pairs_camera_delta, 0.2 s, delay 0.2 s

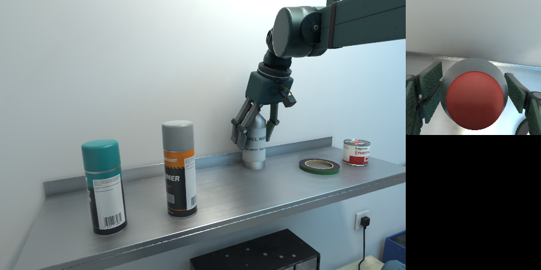R 160 8 806, -15 82 54, 88 -13 45, 102. Camera 286, -3 -97 -22

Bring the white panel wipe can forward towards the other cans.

grip=-38
